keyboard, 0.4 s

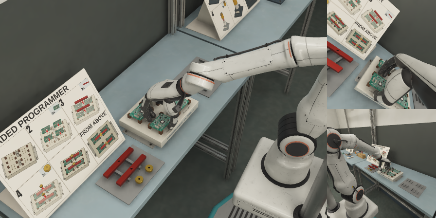R -13 1063 987, -1 100 0, -83 -1 56, 61, tips 21 25 176, 34 108 178, 9 108 178, -14 57 93, -31 56 84. Base. Camera 1121, 0 71 70, 100 0 0

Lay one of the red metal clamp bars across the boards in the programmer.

> r11 x25 thumb 0 13 0 index 0 -14 0 middle 0 -13 0
